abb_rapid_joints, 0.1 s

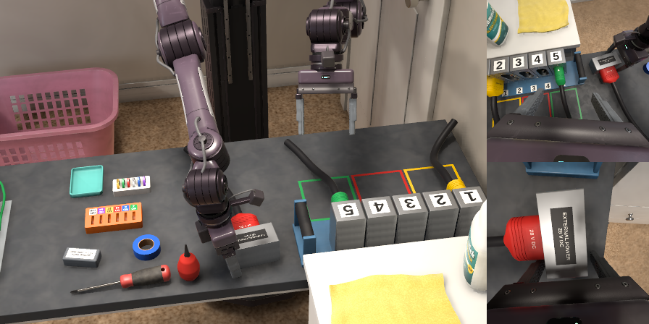R joints 45 -6 12 34 15 -78 70, 643 -186 18, 0 17 -99, 100 3 0, 84. L joints 10 2 -24 113 -4 -89 7, 536 52 218, 52 -14 -84, -35 -93 -6, 92. Torso joints 740. Camera 1694 -365 1191, -74 15 -65, 23 97 -4
T_ROB_R: MoveAbsJ [45.2,-6.1,12.2,33.7,14.7,-78.1,69.7], vmax, fine, tool0;
T_ROB_R: g_MoveTo 84.0;
T_ROB_L: MoveAbsJ [9.7,1.8,-23.8,112.9,-4.2,-88.8,7.3], vmax, fine, tool0;
T_ROB_L: g_MoveTo 92.0;
Set_torso [740.1];

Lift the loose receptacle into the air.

T_ROB_R: MoveAbsJ [45.2,-6.0,12.3,33.5,14.7,-78.1,69.7], vmax, fine, tool0;
T_ROB_R: g_MoveTo 45.3;
